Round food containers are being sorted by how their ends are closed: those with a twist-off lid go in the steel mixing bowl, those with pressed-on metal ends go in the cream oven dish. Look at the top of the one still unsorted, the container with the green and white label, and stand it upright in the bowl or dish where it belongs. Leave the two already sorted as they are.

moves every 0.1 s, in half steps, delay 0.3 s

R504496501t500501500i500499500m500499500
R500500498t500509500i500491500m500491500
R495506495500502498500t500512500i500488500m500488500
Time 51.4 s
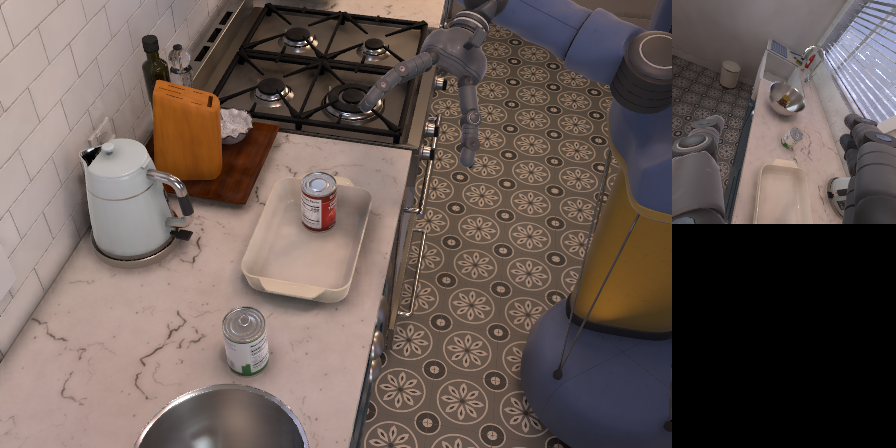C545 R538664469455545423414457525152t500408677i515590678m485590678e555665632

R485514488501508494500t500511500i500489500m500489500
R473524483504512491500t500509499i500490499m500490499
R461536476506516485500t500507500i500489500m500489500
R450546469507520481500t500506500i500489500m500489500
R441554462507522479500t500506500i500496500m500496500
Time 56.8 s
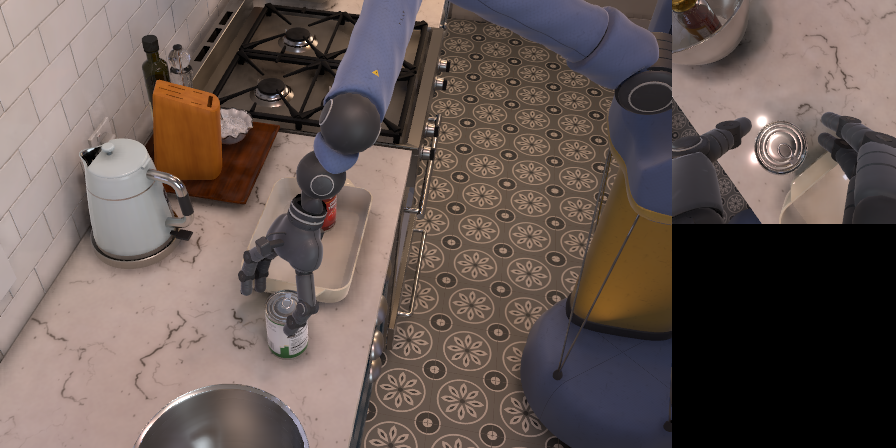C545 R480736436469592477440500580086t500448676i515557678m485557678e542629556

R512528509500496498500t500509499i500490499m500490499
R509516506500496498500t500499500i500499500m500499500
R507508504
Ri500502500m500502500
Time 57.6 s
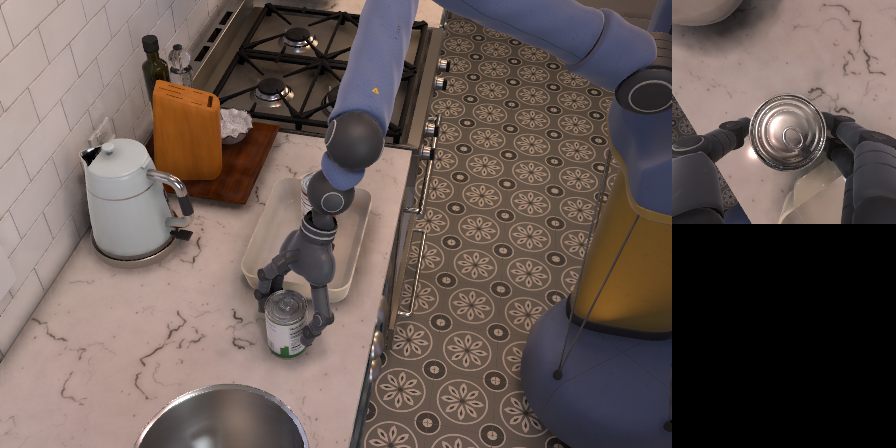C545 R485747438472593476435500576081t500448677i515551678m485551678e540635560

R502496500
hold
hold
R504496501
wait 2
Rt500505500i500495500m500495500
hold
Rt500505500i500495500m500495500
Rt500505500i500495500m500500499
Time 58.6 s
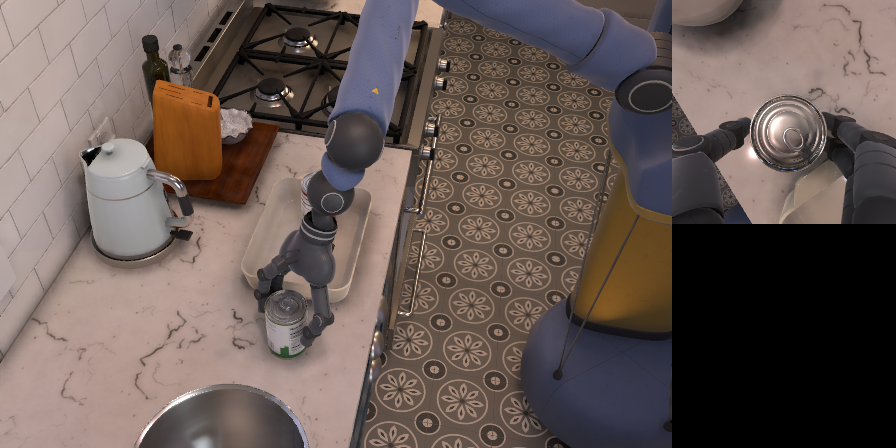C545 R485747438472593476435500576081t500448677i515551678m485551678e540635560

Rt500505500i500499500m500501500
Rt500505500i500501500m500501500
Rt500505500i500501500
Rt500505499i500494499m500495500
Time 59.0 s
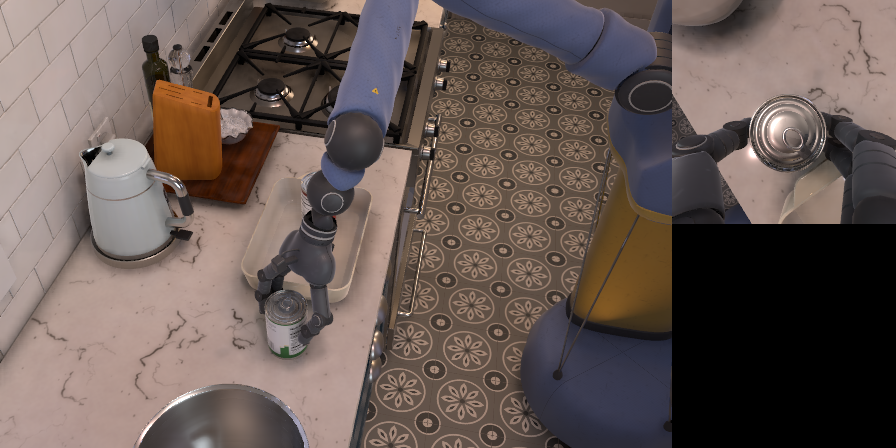C545 R485747438472593476435500576071t500454677i515547678m485549678e540635560

Rt500517497i500483498m500485499
Rt500528492i500474495m500475496
R502490500t500531491i500473495m500474496
R504482501t500533490i500472494m500474495
R504466501m500474495
R504446501500502502500e504488501
R503422503500506502500e509478498
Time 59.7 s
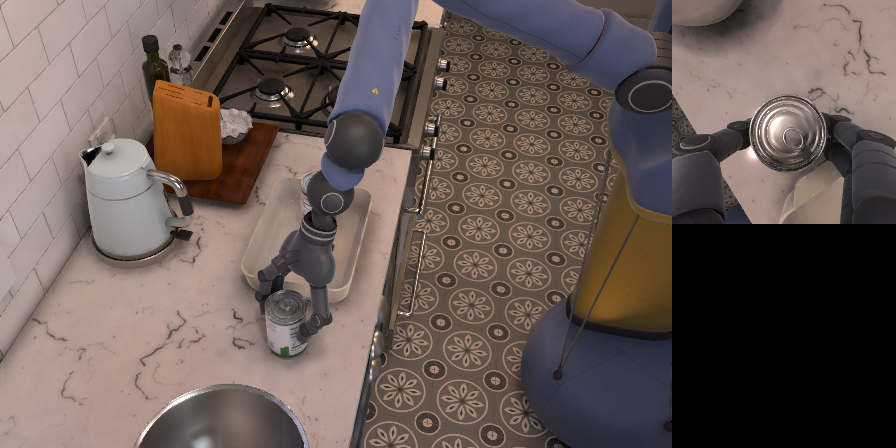C545 R485747438472593476435500576065t500458676i515546678m485547678e540635560

R504406507500510500500
R508410527500512500500e528448505
R512430559500514500500e541430527
R517452589500514500500e548430547
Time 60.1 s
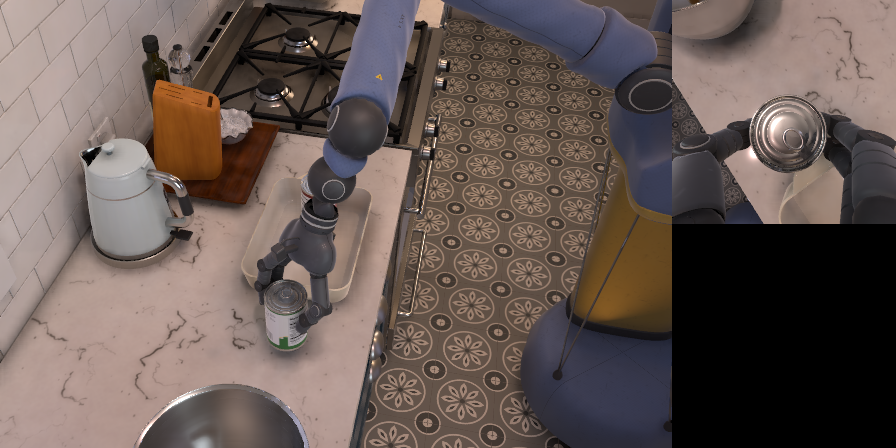C545 R485738438471593476437500577065t500458676i515545678m485546678e541631561

R519470606500516500500e546442561
R518486610500516500500e534470569
R518494610502516500500
R517500603502514499500
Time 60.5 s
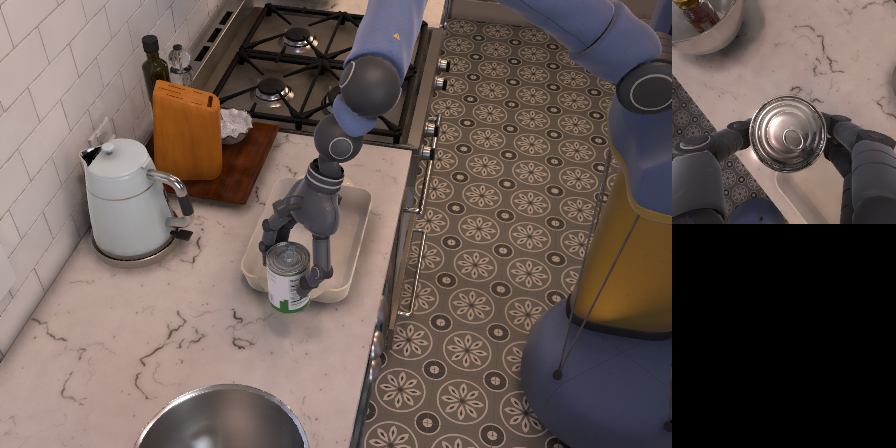C545 R486724449469593479444500583065t500458676i515545678m485546678e550617568

R519506598502512499500
R516516583502510500500
R514524559502506500500
R508528535
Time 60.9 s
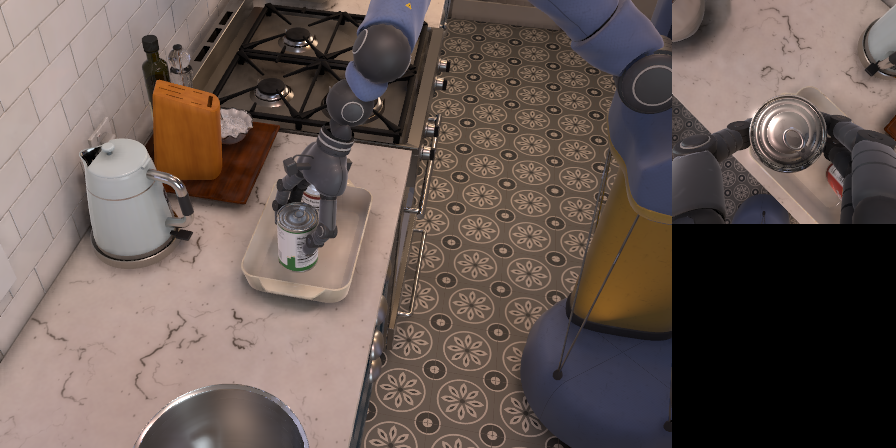C545 R489723472467593482454501589065t500458676i515545678m485546678e557612586

R504524516
R503512505
R503500503
hold
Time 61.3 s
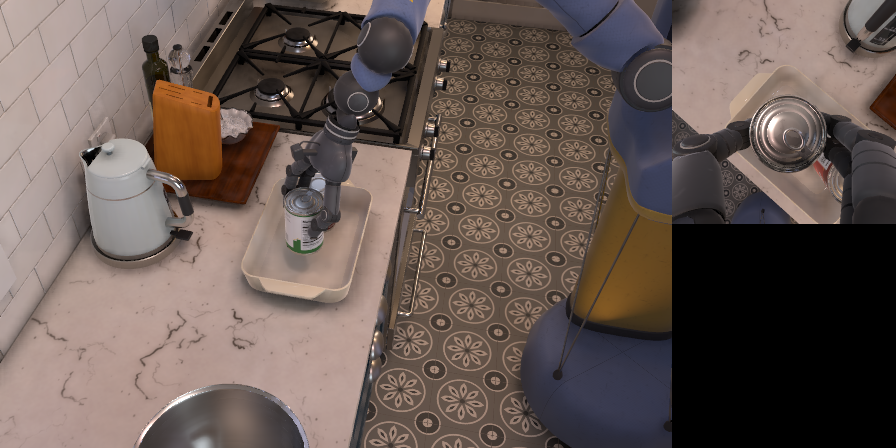C545 R491729485466593484458500591065t500458676i515545678m485546678e560613595

hold
R504494501
R504498501
R504502501
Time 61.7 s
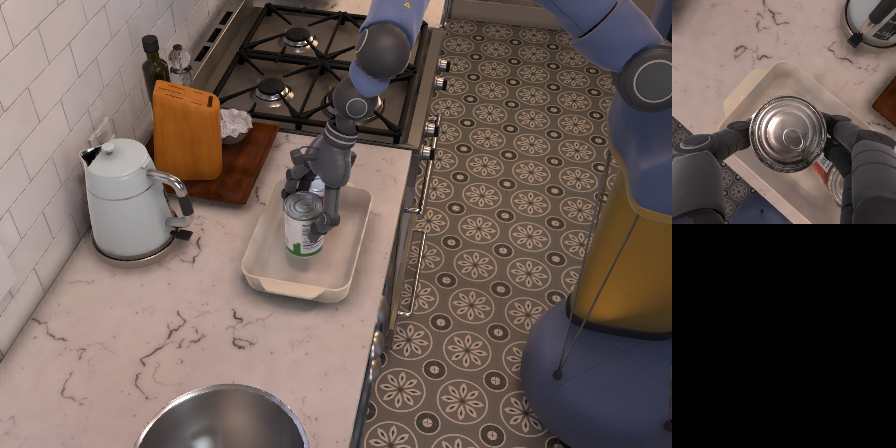C545 R491731486466593484458500591065t500458676i515545678m485546678e559614595

R504510501
R504520501
R503532503
R503540503
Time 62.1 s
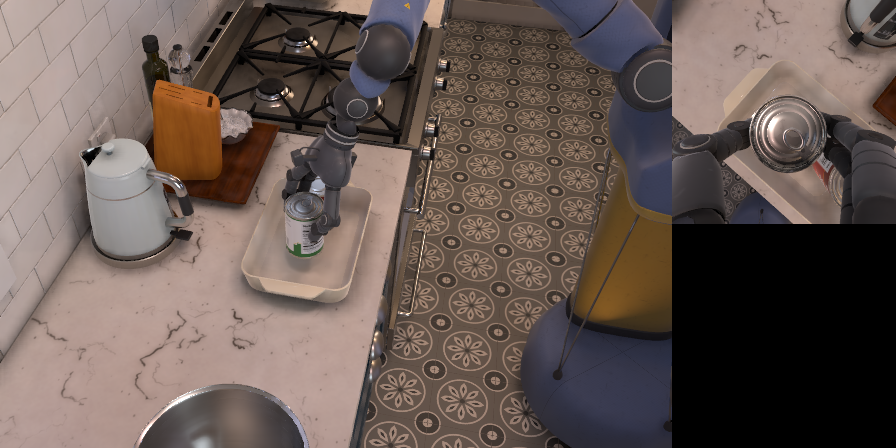C545 R491732486466593484458500591065t500458676i515545678m485546678e559614595

R503540503
R504530501
R504518501
R504510501
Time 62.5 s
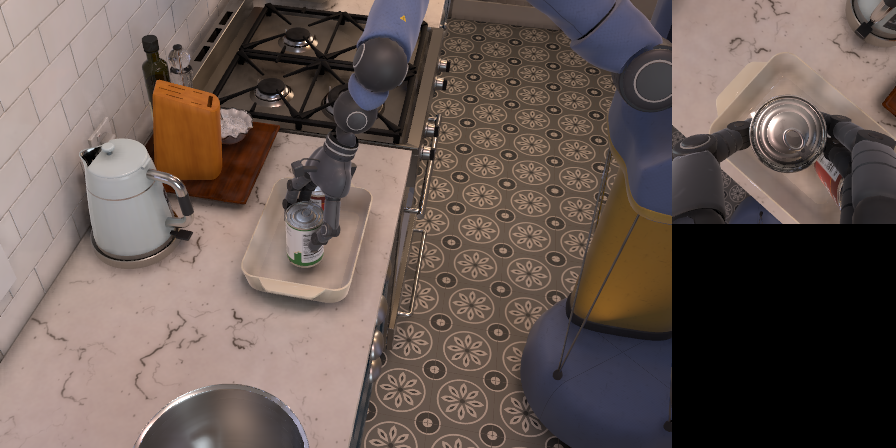C545 R491739486466593485458500591065t500458676i515545678m485546678e556618594

R503506503
R501502502
R503500503
R504500501
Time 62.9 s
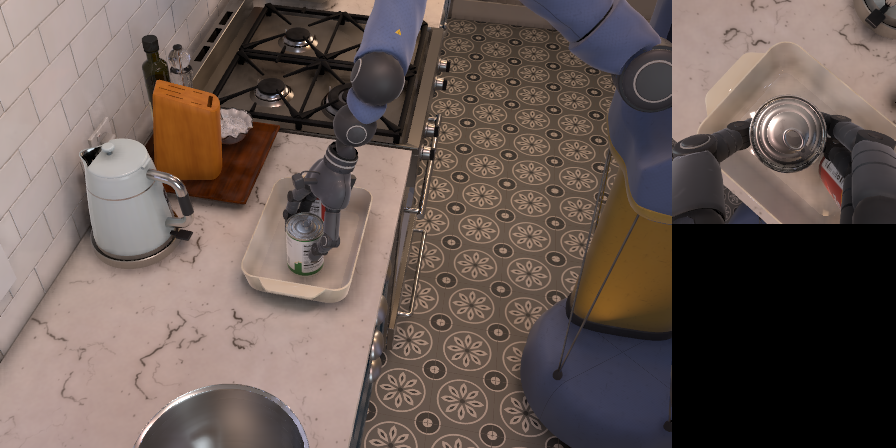C545 R491745486466593484458500591065t500458676i515545678m485546678e554620594

hold
hold
R504494501
hold
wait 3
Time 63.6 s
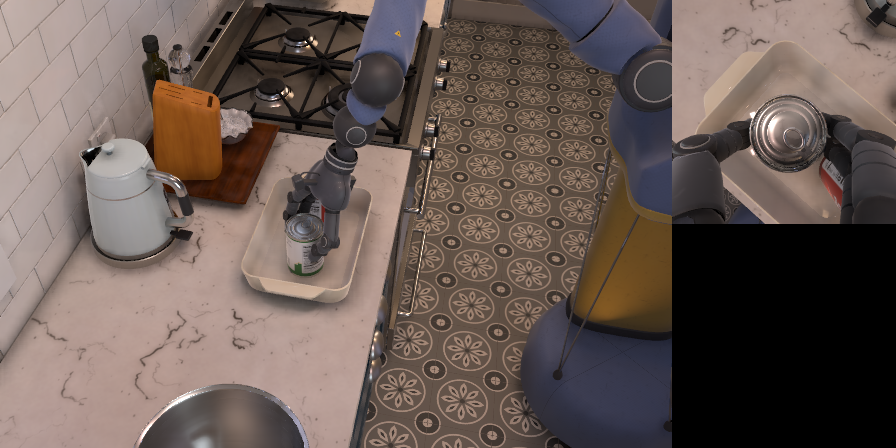C545 R491746486466593484458500591065t500458676i515545678m485547678e554621593

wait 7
Rt500527493i500477496m500478496
Rt500512498i500490499m500490499
Rt500499500i500501500m500501500
Rt500498500i500502500m500502500
Rt500497500i500503500m500503500
Rt500497500i500503500m500504500
Rt500492500i500505500m500506500
R502498500i500504500m500503500
Rt500495500i500501500m500499500
Ri500499500
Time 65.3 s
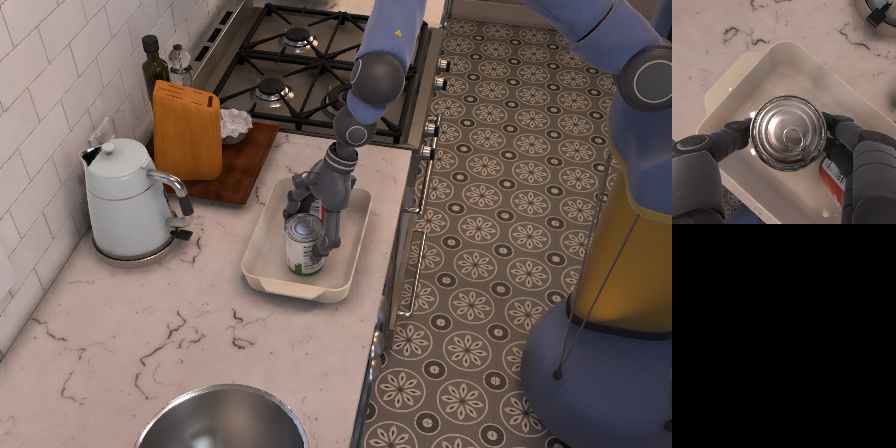C545 R491746486466593484458500591073t500454677i515549678m485551678e554621594

Rt500496500i500502500m500501500
R503492503t500488500i500511500m500510500
R503486503m500511500
R501468502
R503446503
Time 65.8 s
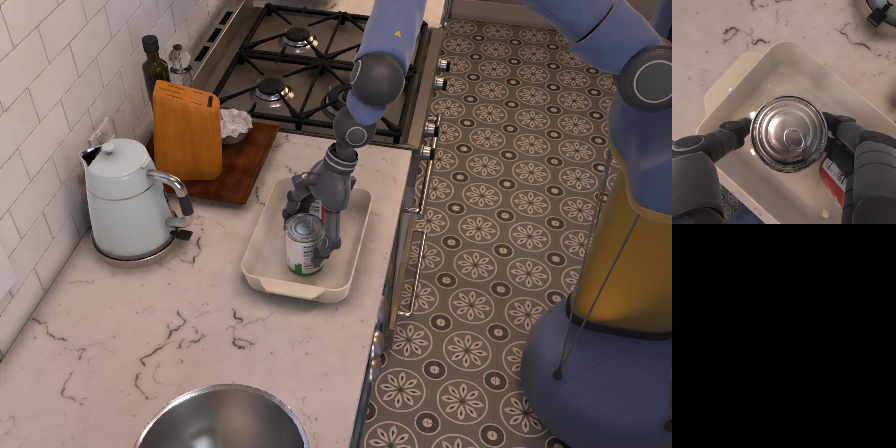C545 R491746486466593484458500591081t500447677i515552678m485552678e554621593

R509426504
R517414506
R522418510
R524430512
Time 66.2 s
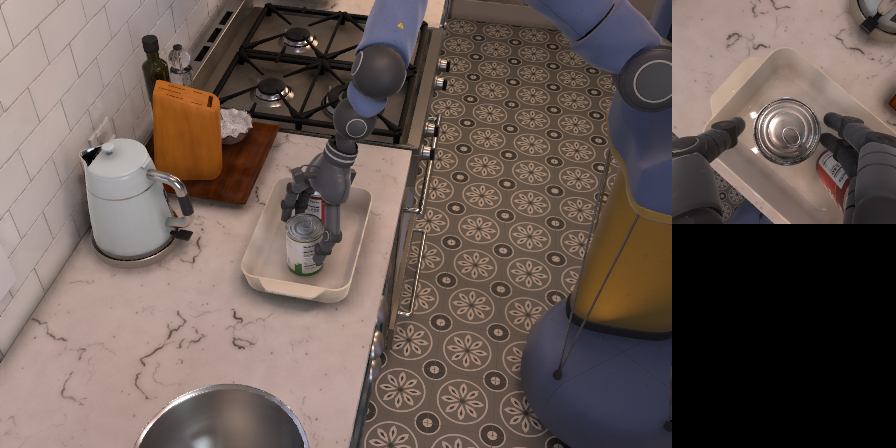C545 R491740486466593484458500591103t500437677i515562678m485562678e556618594

R520452509
R513470505
R507486504
hold
